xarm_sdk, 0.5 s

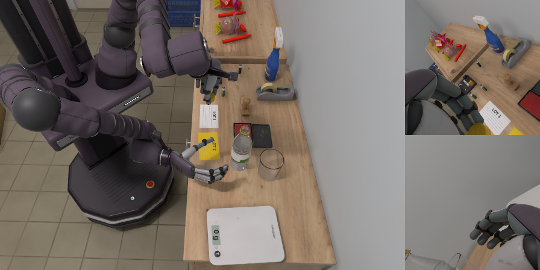R 623 151 122, 38 93 0, 93 -38 0, 99, tips 15 -15 140, 21 99 141, 4 99 141, -12 100 136, -28 102 121. L 549 190 302, 0 0 -100, 50 -87 0, 23, tips 15 -23 139, 21 -61 141, 4 -61 141, -12 -55 136, -27 -58 121. Camera 957 -222 884, -44 41 -80, 69 73 -1
right.set_servo_cartesian([622.8, 150.7, 122.1, 130.8, -89.8, 117.0])
right.set_gripper_position(738)
right.move_thumb(15.2, -15.0, 139.6)
right.move_index(21.0, 99.2, 140.6)
right.move_middle(4.0, 99.1, 140.5)
right.move_ring(-12.5, 99.9, 135.9)
right.move_little(-27.9, 102.1, 121.0)
left.set_servo_cartesian([548.6, 190.5, 302.4, -180.0, 0.0, 29.9])
left.set_gripper_position(173)
left.move_thumb(15.0, -22.8, 139.4)
left.move_index(21.3, -60.9, 141.0)
left.move_middle(3.9, -61.2, 140.7)
left.move_ring(-12.5, -54.7, 136.1)
left.move_little(-27.3, -57.5, 120.9)

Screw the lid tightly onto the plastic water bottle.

right.set_servo_cartesian([641.1, 203.0, 121.3, -86.0, -89.7, -25.8])
right.set_gripper_position(607)
right.move_thumb(15.4, -4.1, 140.2)
right.move_index(20.9, 87.2, 140.6)
right.move_middle(4.0, 91.8, 140.5)
right.move_ring(-12.5, 90.6, 135.9)
right.move_little(-27.9, 92.7, 120.2)
left.set_servo_cartesian([548.6, 190.6, 302.4, -180.0, 0.0, 29.9])
left.set_gripper_position(59)
left.move_thumb(16.8, -44.1, 134.1)
left.move_index(20.3, -46.1, 135.9)
left.move_middle(4.7, -52.3, 136.7)
left.move_ring(-12.5, -54.6, 136.2)
